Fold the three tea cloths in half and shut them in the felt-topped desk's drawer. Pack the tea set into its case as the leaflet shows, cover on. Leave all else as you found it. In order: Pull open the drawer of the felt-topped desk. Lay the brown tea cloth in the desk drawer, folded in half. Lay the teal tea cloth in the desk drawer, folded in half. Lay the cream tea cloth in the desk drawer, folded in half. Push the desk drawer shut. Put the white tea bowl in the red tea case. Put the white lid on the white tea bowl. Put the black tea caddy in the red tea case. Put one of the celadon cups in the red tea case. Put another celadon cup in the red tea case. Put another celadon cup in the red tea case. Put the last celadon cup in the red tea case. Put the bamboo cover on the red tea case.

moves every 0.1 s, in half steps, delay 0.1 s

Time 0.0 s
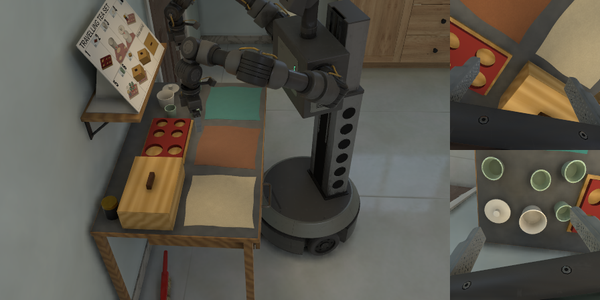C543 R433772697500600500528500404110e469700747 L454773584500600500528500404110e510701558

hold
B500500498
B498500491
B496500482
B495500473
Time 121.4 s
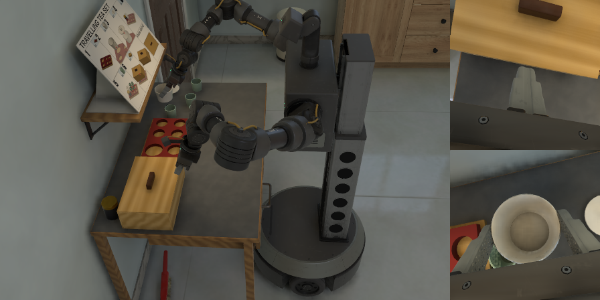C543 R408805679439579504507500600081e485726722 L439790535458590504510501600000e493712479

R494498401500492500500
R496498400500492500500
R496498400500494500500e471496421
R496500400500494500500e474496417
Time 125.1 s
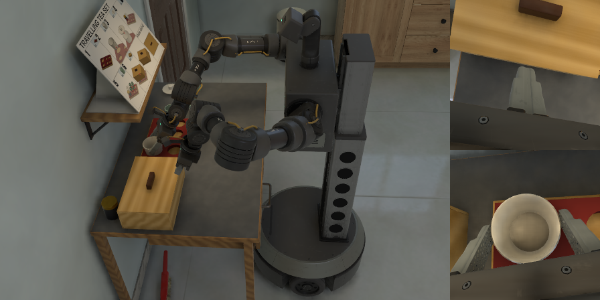C543 R403818603438578495492500600095e469738658 L439790535458590504510500600000e493712479

hold
hold
hold
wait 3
R503494501
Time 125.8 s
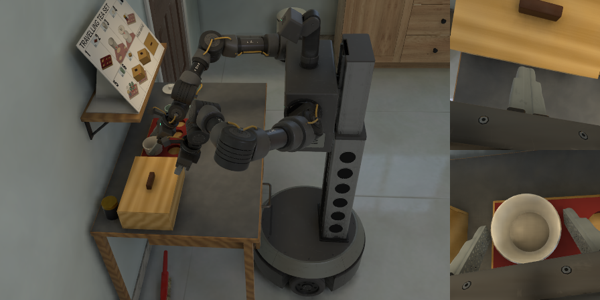C543 R403818603438578495492500600094e469738658 L439790535458590504510500600000e493712479

R507486501
R513474500
R518466500499500498500
R519462513
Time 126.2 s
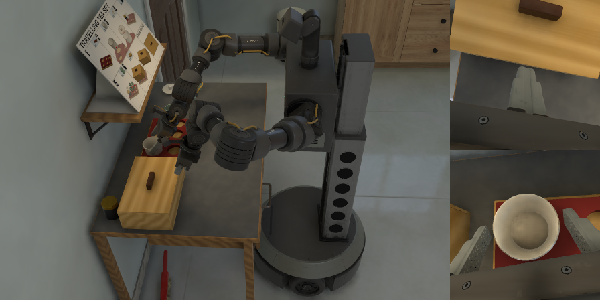C543 R404815603438578495492500600094e470736658 L439790535458590504510500600000e493712479

R521462530e504460531
R518472556502502499500
R514484575502504499500
R510494595499504498500
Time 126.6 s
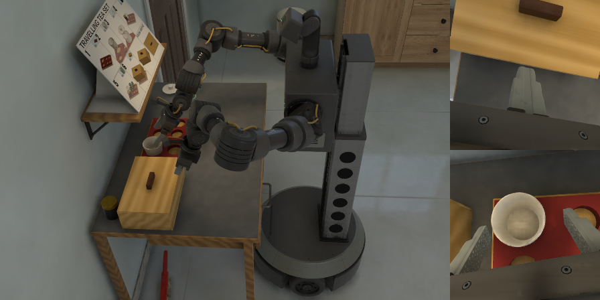C543 R408808608438579496492500600094e470729664 L439790535458590504510500600000e493712479

R507498607499504498500
R508502614500506500500
R508502614500506500500
R507502612500506500500e519490595
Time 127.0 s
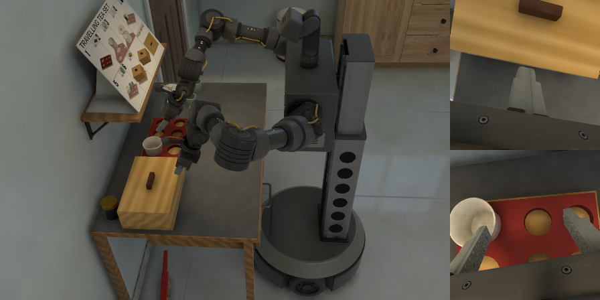C543 R410807629439579497496500600094e471727683 L439790535458590504510500600000e493712479

R505502613500506500500
R506502615500506500500
R508502614500506500500
R507502616502506499500
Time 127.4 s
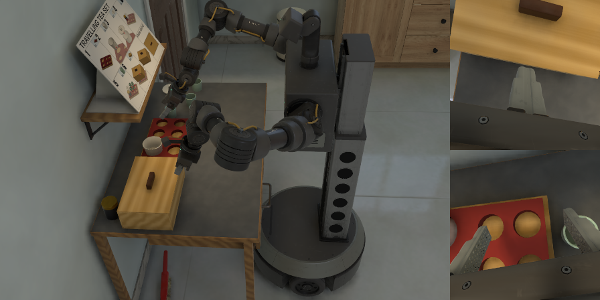C543 R411808651438579499499500600094e475726702 L439790535458590504510500600000e493712479

R507502612
R507500612499504498500e547502588
R508502614500506500500e552502586
R506502615500506500500
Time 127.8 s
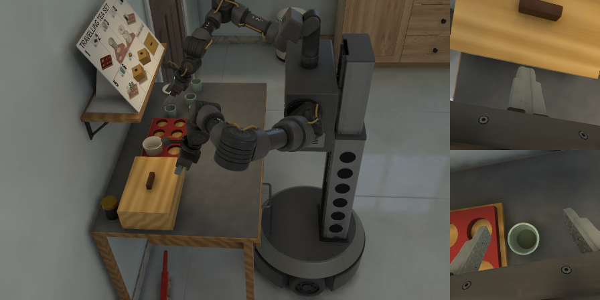C543 R413808673439579502502500600094e483727721 L439790535458590504510500600000e493712479

R508502614500506500500
R506502610500506500500
R506506604500506500500
R502512597e548516553
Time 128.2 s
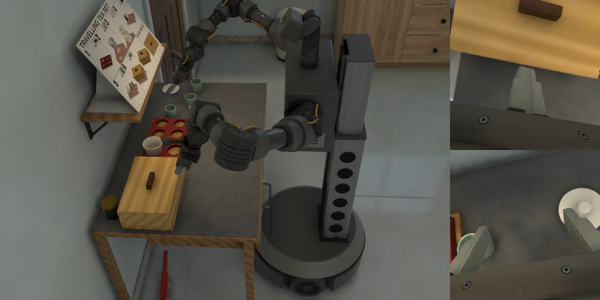C543 R414808696439579504507500600094e494730736 L439790535458590504510500600000e493712479

R499518585e537516540
R495522569500502500500
R495524554
R495520536
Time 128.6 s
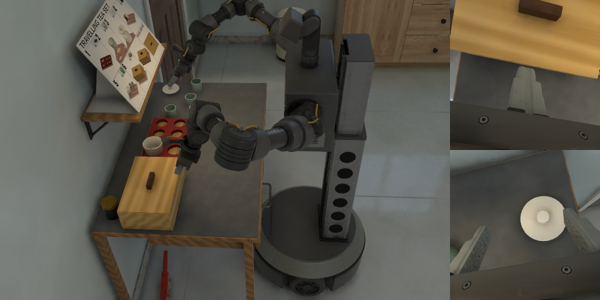C543 R414812713439579505509500600094e502733745 L439790535458590504510500600000e493712479

R498514523
hold
hold
R500500500
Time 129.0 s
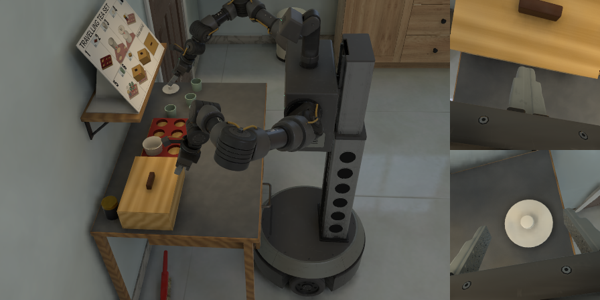C543 R414815718439579506509500600094e504736747 L439790535458590504510501600000e493712479

hold
hold
R500502500500500500496
R497506499
R495514498500500500496
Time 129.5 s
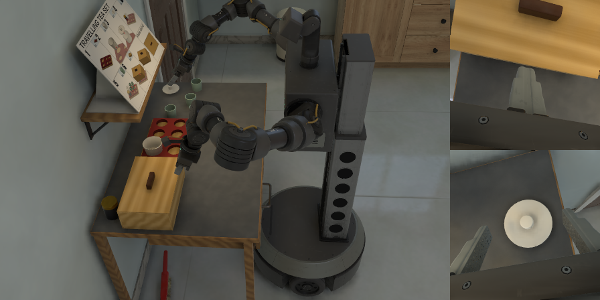C543 R413815718439579506509500600090e504736747 L439790535458590504510501600000e493712479

R493520499
R491526500500500500496
R489528501
R489528501501500502496
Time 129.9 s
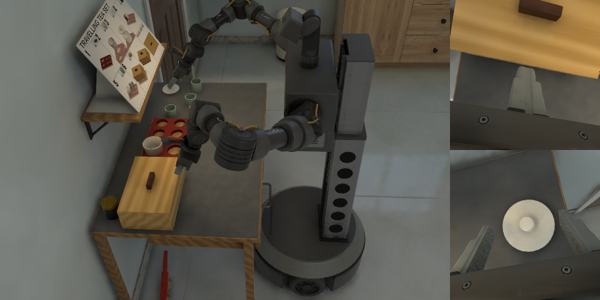C543 R412820718439579506509500600084e501739746 L439790535458590504510501600000e493712479

R491528500
R494524501500500500496
R496520502
R498512501500500500496
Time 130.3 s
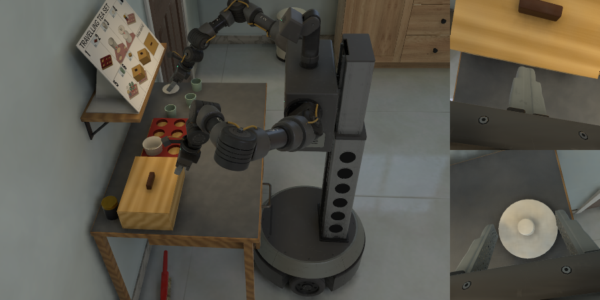C543 R410825718439579506509500600076e500742745 L439790535458590504510501600000e493712479

R500508500
R499504498500500500496
hold
R500500500500500500496
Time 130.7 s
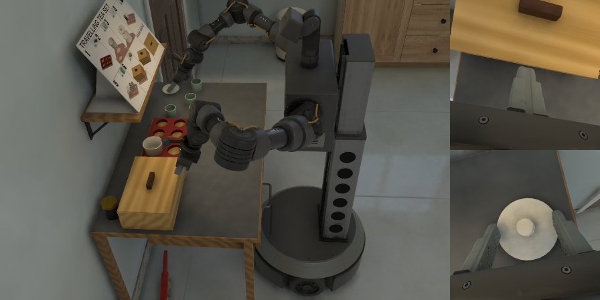C543 R410826718439579506509500600068e499743745 L439790535458590504510501600000e493712479

hold
R500500500500500500496
hold
R500498500500500500496
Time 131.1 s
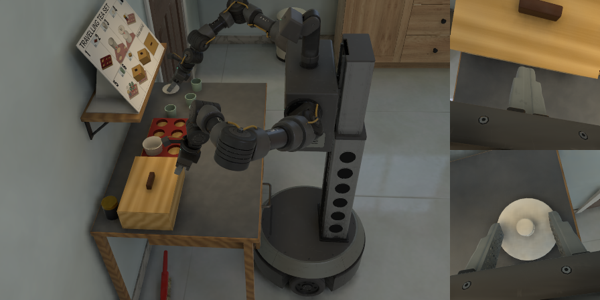C543 R410826718439579506509500600060e499743744 L439790535458590504510501600000e493712479

hold
R500498500500500500496
R500500500
R500500500500500500496
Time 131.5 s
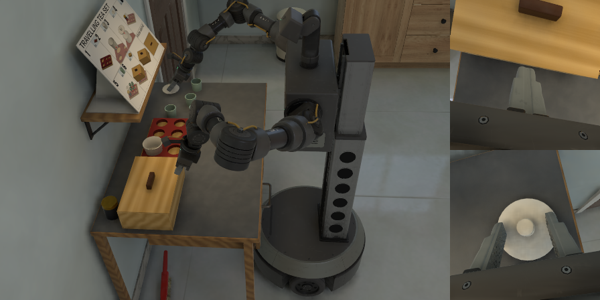C543 R410826718439579506509500600052e499743745 L439790535458590504510501600000e493712479

hold
R500500500500500500496
hold
R500500500500500500496
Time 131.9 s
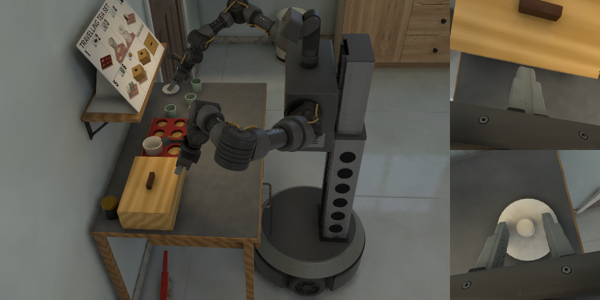C543 R410826718439579506509500600044e499743745 L439790535458590504510501600000e493712479

hold
R500500500500500500496
hold
R500500500500500500496
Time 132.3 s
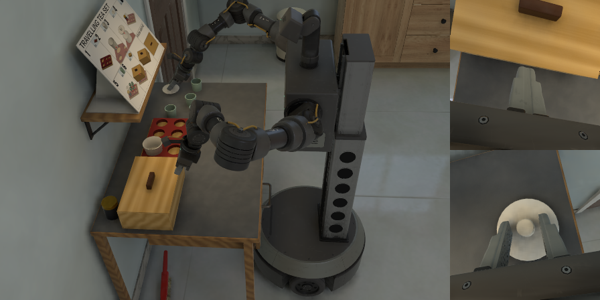C543 R410826718439579506509500600036e499743744 L439790535458590504510501600000e493712479

hold
R500500500500500500496
hold
R502500499500500500496
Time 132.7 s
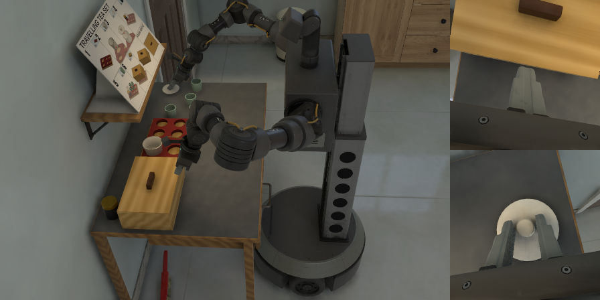C543 R410826718439579506509500600028e499743744 L439790535458590504510501600000e493712479

hold
R500498500500500500496
hold
R500498500501500502496
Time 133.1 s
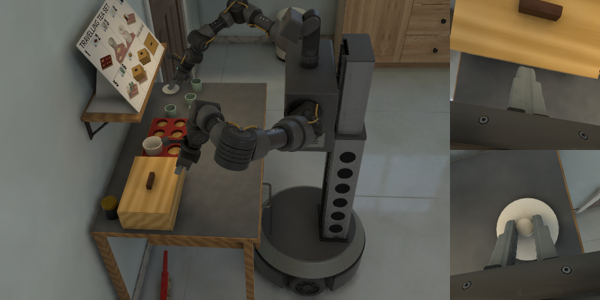C543 R410826718439579506509500600021e499743744 L439790535458590504510501600000e493712479

hold
hold
hold
R500494500
R503484501
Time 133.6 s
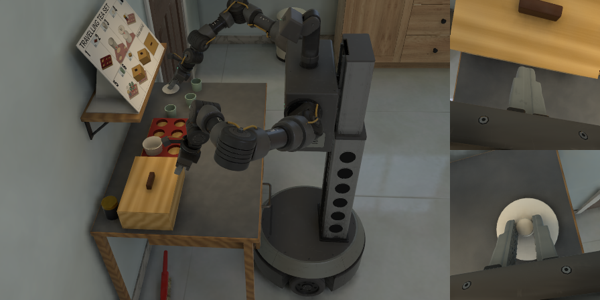C543 R410826718439579506509499600021e499743745 L439790535458590504510501600000e493712479

R504470500
R504460500
R506448499497500499500e512464503
R507442497
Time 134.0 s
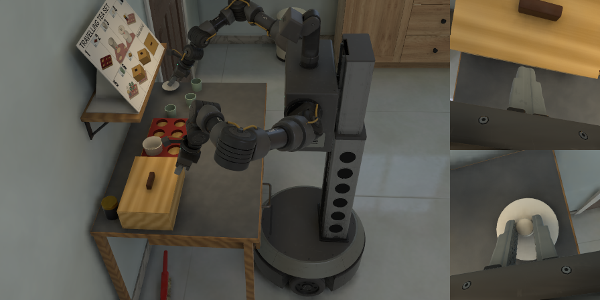C543 R410820718438579506509500600021e501740745 L439790535458590504510501600000e493712479

R506444486
R503454470500498500500
R499468447500496500500
R498480426500496500500
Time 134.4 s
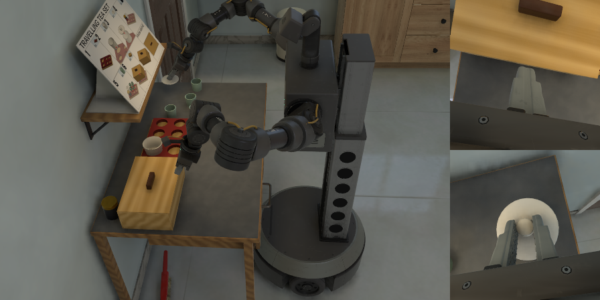C543 R412809713439579504508501600021e501733744 L439790535458590504510501600000e493712479

R494488410500496500500
R494492401500496500500
R494496396500494500500e451480439
R495496398500494500500e451482435
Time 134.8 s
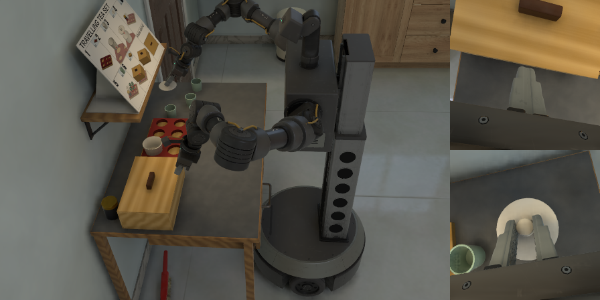C543 R411808697439579503505501600021e495731737 L439790535458590504510501600000e493712479

R495496398500494500500
R494496396500496500500
R494496396500496500500
R493496397500494500500
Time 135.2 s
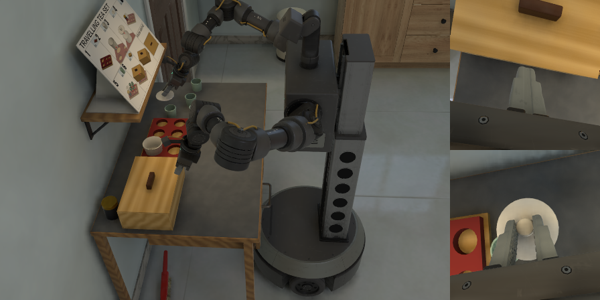C543 R409807676438579501502501600021e486728724 L439790535458590504510501600000e493712479

R495496398500494500500e462490421
R495496398500494500500e465490417
R495494398e468492415
R495496398500496500500e471500416
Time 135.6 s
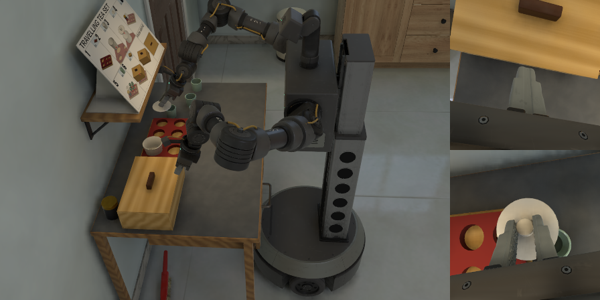C543 R408807656439579498498501600021e478726709 L439790535458590504510501600000e493712480

R493496399500494500500e475500416
R495494398e479498410
R495494398501494502500
R495496398
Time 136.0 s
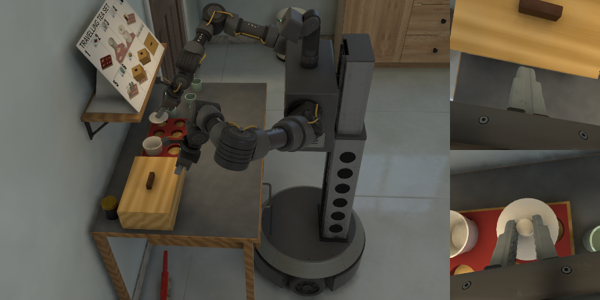C543 R407806636439579497495501600021e472726692 L439790535458590504510501600000e493712479

R494498405500496500500
R496498413498496501500
R495500425498496501500
R495502438
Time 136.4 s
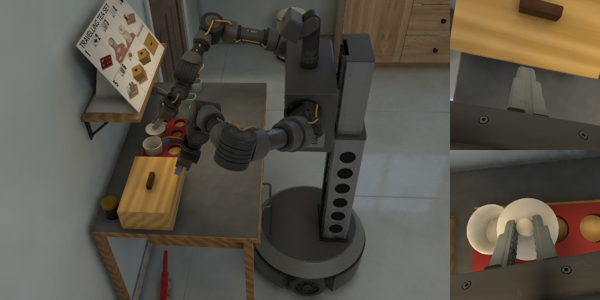C543 R406806617439579495492500600021e470728675 L439790535458590504510501600000e493712479

R494502452
R493504459
R495504467
R495504471
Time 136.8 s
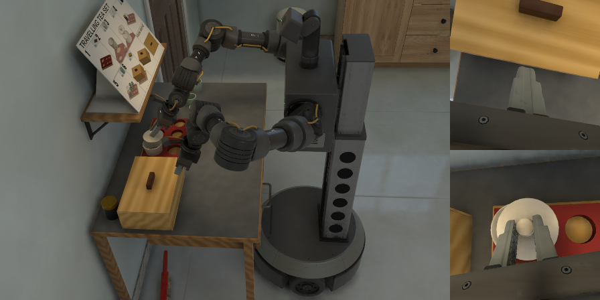C543 R405806607439579494492501600021e470730665 L439790535458590504510501600000e493712479

R497504479
R498502487
R499500494
hold
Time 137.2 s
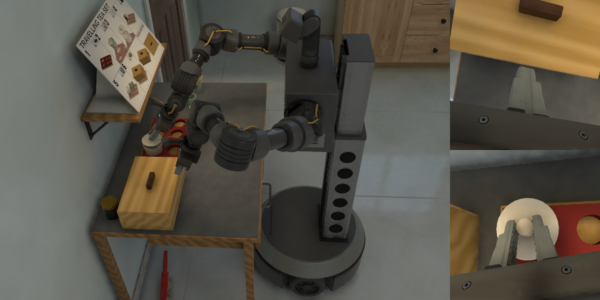C543 R404807603439579494492501600021e470731660 L439790535458590504510500600000e493712479

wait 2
R501502502
R499506503502500499500
R498512501
R498514501
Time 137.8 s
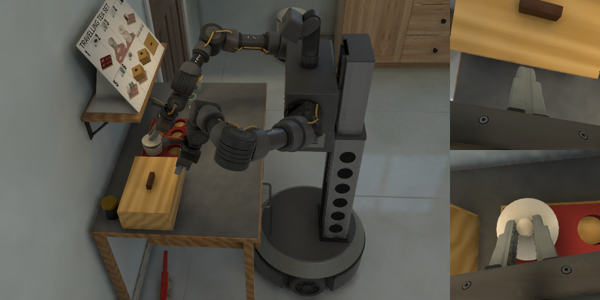C543 R404808603439579494491500600021e470732659 L439790535458590504510500600000e493712479

R500514500
R500512500
R500510500
R500508500
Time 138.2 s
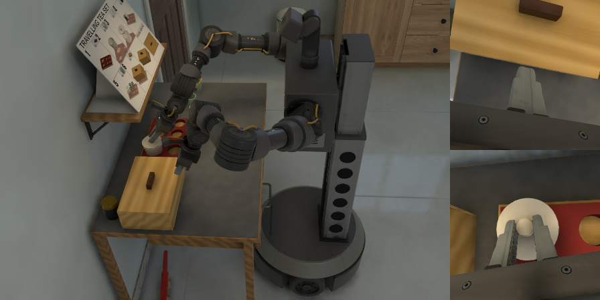C543 R403811603439579495491500600021e470734659 L439790535458590504510501600000e493712479

hold
hold
R503502501
R503504501
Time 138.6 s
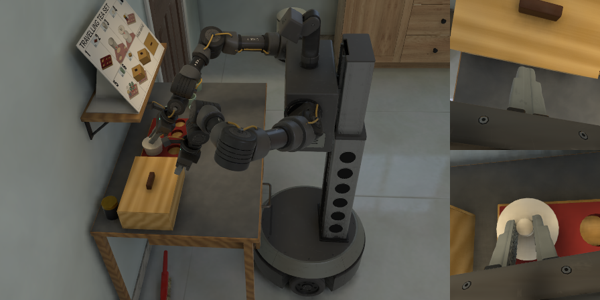C543 R403811603439579495491500600021e470734659 L439790535458590504510500600000e493712479

R500506500500500500500
R500506500
hold
hold
R500504500500500500519
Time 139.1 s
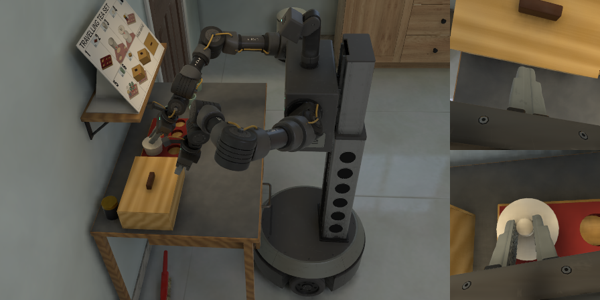C543 R404811603438579495491500600021e470734659 L439790535458590504510501600000e493712479

R500502500
R500500500
hold
hold
hold
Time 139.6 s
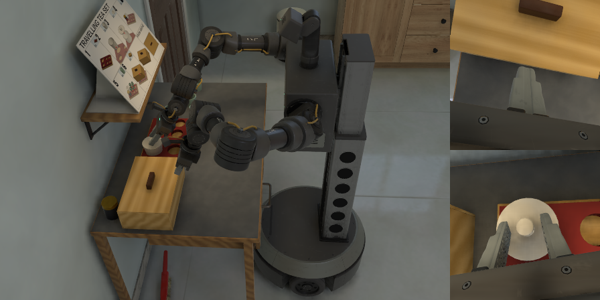C543 R404811603438579495491500600040e470734659 L439790535458590504510500600000e493712479

hold
hold
R503496501500500500526 L493500499500500500540
R507490501e504484498 L486500498500500500540
R513478500 L473502495500500500540
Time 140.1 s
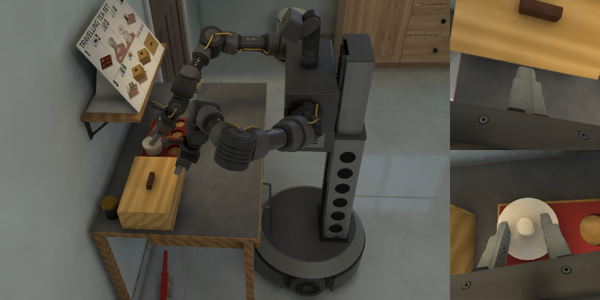C543 R404811603438579495492500600040e470733659 L438790535458590504510500600001e493712480

R521472503 L461502492500500500540
R527468516499502498500 L445502487500500500540
R530472534499504498500 L433502486500500500540
R530476557500506500500 L423504484500500500530
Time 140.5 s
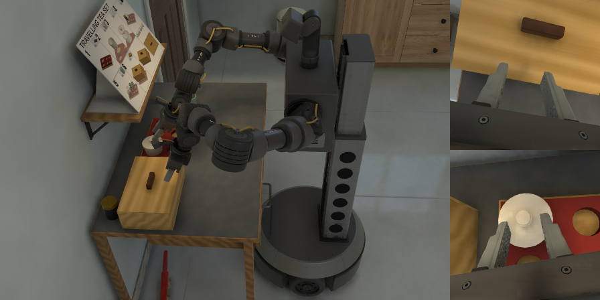C543 R408805605439579495492500600042e471729661 L429791533458591504510500600051e491714480

R531484578501508502500 L416504483e473506522
R533490593501510502500 L414504482
R533492602501510502500 L411504481
R533494606501512502500 L409504482
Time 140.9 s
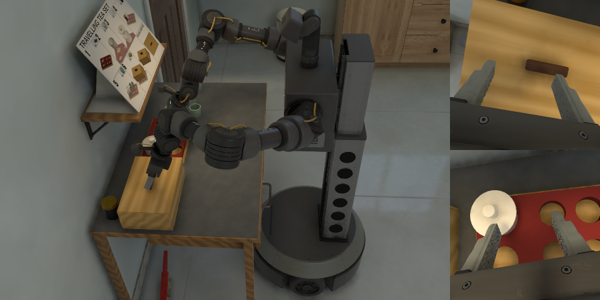C543 R415802621437578499498500600066e471724673 L413792529458591504510500600074e486716484

R533496606500512500500 L409504482501498502500
R532496602500510500500e518484580 L414506482
R528498600501510502500e521484576 L416508483
R523502593503508501500 L425514487
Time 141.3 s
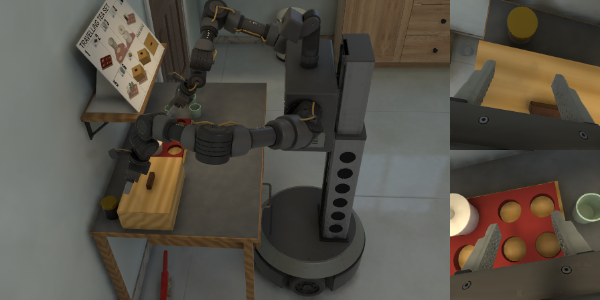C543 R422801643436577503506500600066e475720694 L393793525458591504509500600074e476719494

R517508587502506499500 L436522491
R508512576500504500500 L449534496e466536532
R503518565 L462542499e470538525
R500518555 L471542500e478532519
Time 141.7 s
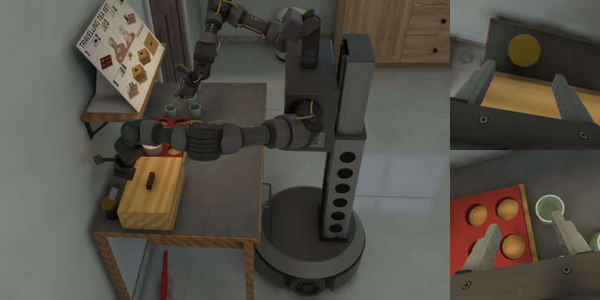C543 R424803659436577506509500600066e479722708 L382799524458591504509500600074e469726501

R498518547 L479538501e483528515
R499512534 L486524502
R499508521 L491516500
R500502509 L496508500
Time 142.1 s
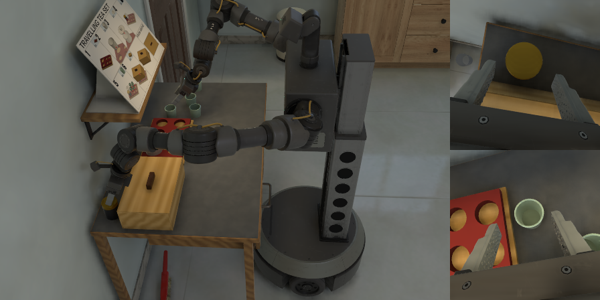C543 R424806666436577506509500600066e481724714 L379805524458591504509500600074e467729503

hold
hold
R500500500
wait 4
L498500501
hold
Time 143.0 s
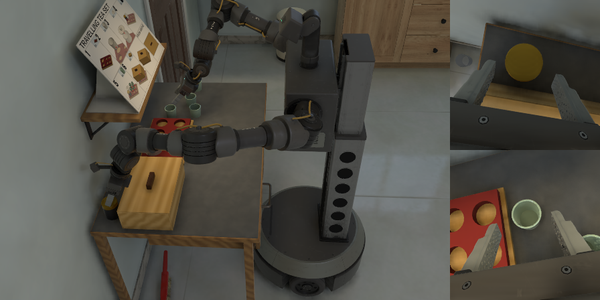C543 R423806667436577506509500600066e481725715 L379805524458591504509500600074e466730504

L500500500
hold
hold
L498502501
L496506500
